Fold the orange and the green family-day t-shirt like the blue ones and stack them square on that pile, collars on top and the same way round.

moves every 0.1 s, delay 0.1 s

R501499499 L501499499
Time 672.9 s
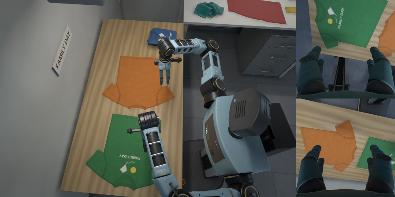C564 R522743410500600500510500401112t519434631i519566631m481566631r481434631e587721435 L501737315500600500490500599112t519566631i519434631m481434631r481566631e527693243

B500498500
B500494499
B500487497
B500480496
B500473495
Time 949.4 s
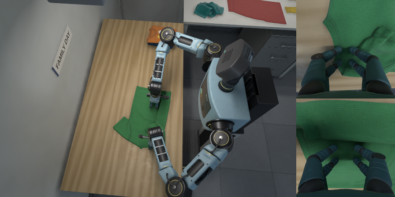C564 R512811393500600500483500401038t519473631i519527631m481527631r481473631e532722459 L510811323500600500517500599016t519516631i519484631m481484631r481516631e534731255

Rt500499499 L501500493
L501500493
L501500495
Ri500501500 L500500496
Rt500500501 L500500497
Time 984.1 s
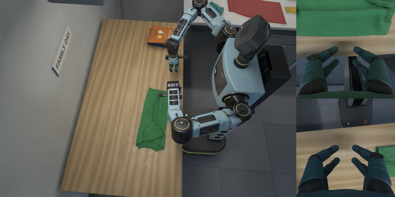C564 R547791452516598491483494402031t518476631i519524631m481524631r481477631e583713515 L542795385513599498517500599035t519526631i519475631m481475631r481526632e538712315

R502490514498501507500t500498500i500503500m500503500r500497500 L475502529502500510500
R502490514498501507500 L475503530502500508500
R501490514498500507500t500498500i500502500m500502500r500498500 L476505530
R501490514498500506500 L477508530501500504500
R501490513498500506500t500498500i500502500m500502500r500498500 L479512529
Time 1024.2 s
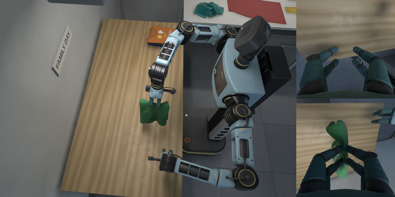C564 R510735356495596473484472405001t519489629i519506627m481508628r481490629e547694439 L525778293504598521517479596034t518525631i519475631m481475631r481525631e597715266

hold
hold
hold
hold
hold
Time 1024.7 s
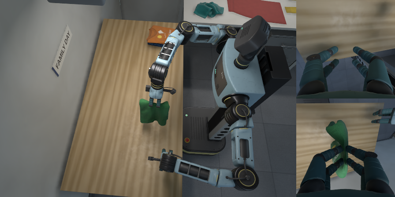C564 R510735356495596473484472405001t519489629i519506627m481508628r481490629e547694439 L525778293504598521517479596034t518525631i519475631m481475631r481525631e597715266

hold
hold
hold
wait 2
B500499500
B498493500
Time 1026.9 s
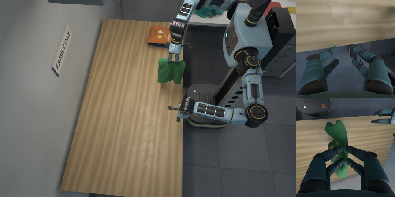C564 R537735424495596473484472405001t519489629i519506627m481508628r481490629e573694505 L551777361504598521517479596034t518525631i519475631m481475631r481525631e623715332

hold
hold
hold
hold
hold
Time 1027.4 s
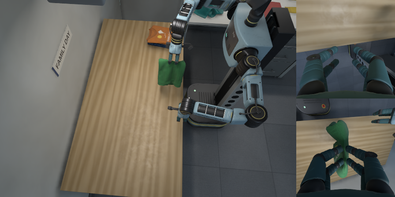C564 R537735423495596473484473405001t519489629i519506627m481508628r481490629e574694507 L551778360504598521517479596034t518525631i519475631m481475631r481525631e624715333

hold
hold
hold
hold
hold
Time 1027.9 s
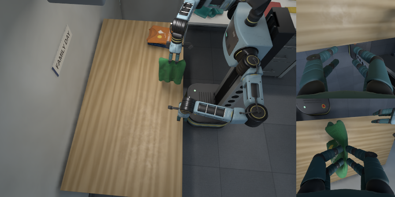C564 R537735424495596473484473405001t519489629i519506627m481508628r481490629e574694507 L551778361504598521517479596034t518525631i519475631m481475631r481525631e624715334

hold
hold
hold
hold
hold
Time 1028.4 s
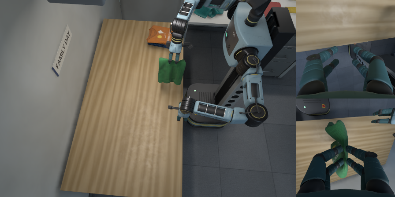C564 R537735424495596473484472405001t519489629i519506627m481508628r481490629e574694507 L552778361504598521517479596034t518525631i519475631m481475631r481525631e624715334

hold
hold
hold
hold
hold
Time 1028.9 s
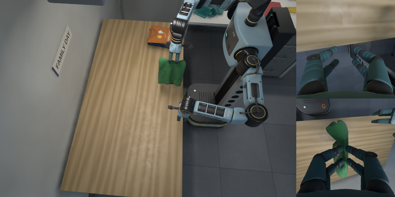C564 R537735424495596473484472405001t519489629i519506627m481508628r481490629e574694507 L552778361504598521517479596034t518525631i519475631m481475631r481525631e624715334

hold
hold
hold
hold
hold
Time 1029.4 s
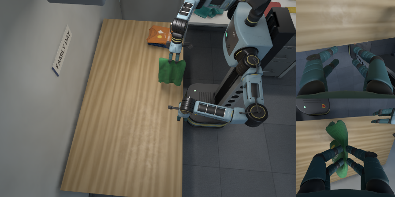C564 R537735424495596473484472405001t519489629i519506627m481508628r481490629e574694507 L552778361504598521517479596034t518525631i519475631m481475631r481525631e624715334

hold
hold
hold
hold
hold
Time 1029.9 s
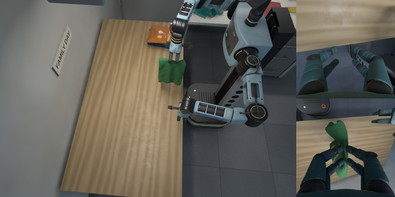C564 R537735424495596473484472405001t519489629i519506627m481508628r481490629e574694507 L552778361504598521517479596034t518525631i519475631m481475631r481525631e624715334

hold
hold
hold
hold
hold
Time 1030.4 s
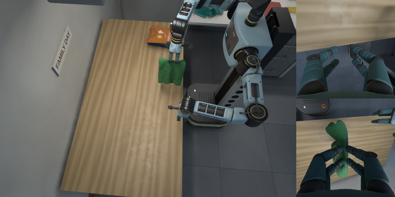C564 R537735424495596473484472405001t519489629i519506627m481508628r481490629e574694507 L552778361504598521517479596034t518525631i519475631m481475631r481525631e624715334

hold
hold
hold
hold
hold
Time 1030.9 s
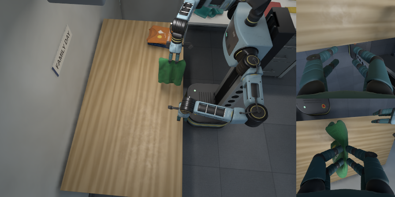C564 R537735424495596473484472405001t519489629i519506627m481508628r481490629e574694507 L552778361504598521517479596034t518525631i519475631m481475631r481525631e624715334

hold
hold
hold
hold
R499499506500498500500
R496499511501497500500
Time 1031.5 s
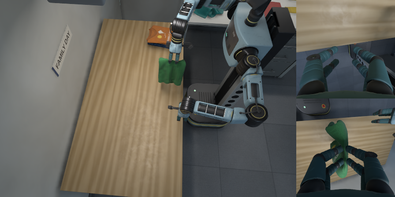C564 R537735424495596473484472405001t519489629i519506627m481508628r481490629e574694507 L552778361504598521517479596034t518525631i519475631m481475631r481525631e624715334

R493499516501495500500
R492499519502494501500
R491499521502493501500
R490499522502493501500
R490499523503492500500
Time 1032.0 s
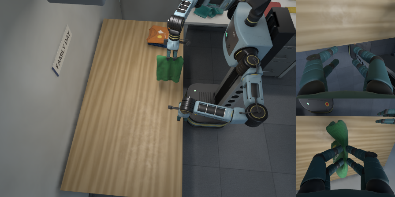C564 R533735430496597474491474404001t519489629i519506627m481508628r481490629e573694510 L552778361504598521517479596034t518525631i519475631m481475631r481525631e624715334

R489499524503492500500
R489499526503491500500
R488499527503491501500
R488499528503490501500
R487498529503490501500
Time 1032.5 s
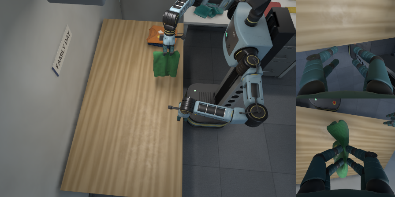C564 R529735440499597477503477403001t519489629i519506627m481508628r481490629e573695514 L552778361504598521517479596034t518525631i519475631m481475631r481525631e624715334

R487499530503490501500
R487499531503489501500e500499509
R487499532503489501500e500498508
R487499533504489501500
R487499533504489501500
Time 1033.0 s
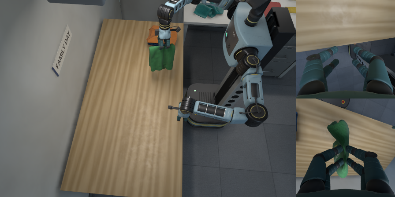C564 R523735452501598481517481403001t519489629i519506627m481508628r481490629e572696518 L552778361504598521517479596034t518525631i519475631m481475631r481525631e624715334

R487499533504488501500
R487499535504488500500
R487499535503488500500
R487499536504488501500
R487499536504488501500
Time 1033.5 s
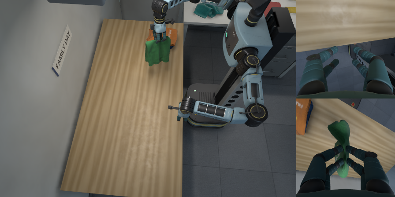C564 R517734465503599486533486407001t519489629i519506627m481508628r481490629e572696522 L552778361504598521517479596034t518525631i519475631m481475631r481525631e624715334

R488499537504487501500
R488499537504487501500
R489499537504487501500
R489499537504487501500e502499506
R490500537504487501500e502497506
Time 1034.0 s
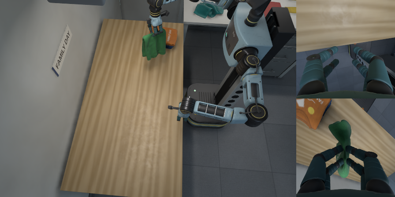C564 R512734479504600491548491413001t519489629i519506627m481508628r481490629e572696525 L552778361504598521517479596034t518525631i519475631m481475631r481525631e624715334

R490500537503487502500
R490500538503487503500
R490499538503486503500
R491499538503486503500
R491499537502486503500
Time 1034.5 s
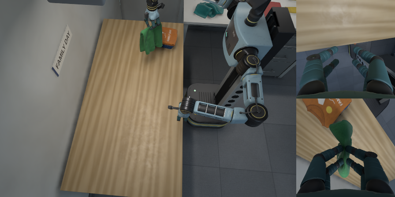C564 R507734494502600496564495423001t519489629i519506627m481508628r481490629e573696529 L552778361504598521517479596034t518525631i519475631m481475631r481525631e624715334

R491500537502487504500
R492500536502487504500t499520489
R492500536502487504500
R493500536502487503500
R492500535503487503500
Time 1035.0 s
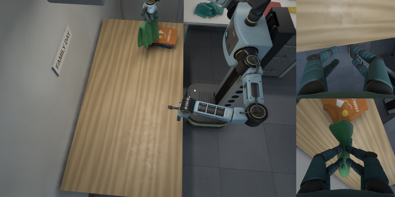C564 R503735508498600499577500436001t519489629i519506627m481507628r481490629e574696535 L552778361504598521517479596034t518525631i519475631m481475631r481525631e624715334

R493500535503487503500
R493500534502487503500
R494500533502488503500
R494500532502488503500
R495500532502489503500
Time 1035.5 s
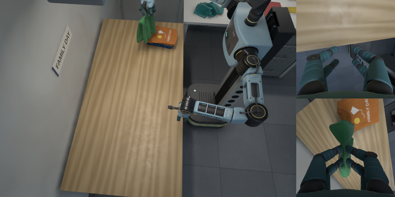C564 R499735521495600501587505450001t519489629i519506627m481507628r481490629e575697539 L552778361504598521517479596034t518525631i519475631m481475631r481525631e624715334

R495500531502489503500e504499507
R496500529502489503500e503498506
R496500528502490503500
R496500527502490503500
R496500526501491503500
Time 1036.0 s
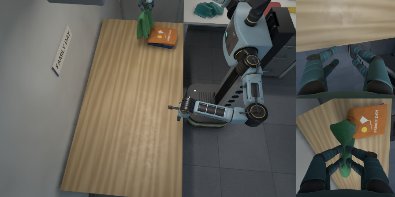C564 R497735533491600502593509464001t519489629i519506627m481507628r481490629e576697542 L552778361504598521517479596034t518525631i519475631m481475631r481525631e624715334

R497500525501491502500
R498500524501492502500
R498500522502492502500
R499500520502493502500
R499500518502493502500
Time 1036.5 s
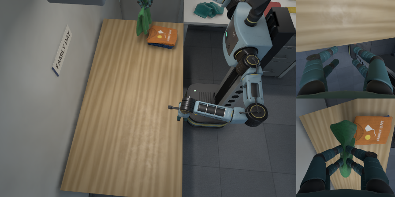C564 R495735542488599503596512475001t519489629i519506627m481507628r481490629e576697544 L552778361504598521517479596034t518525631i519475631m481475631r481525631e624715334

R500500513
hold
hold
hold
hold
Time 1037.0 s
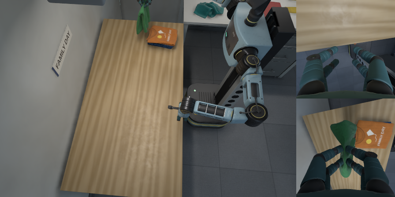C564 R494735546487599503597514480001t519489629i519506627m481507628r481490629e577698545 L552778361504598521517479596034t518525631i519475631m481475631r481525631e624715334

hold
hold
R503499500
hold
hold
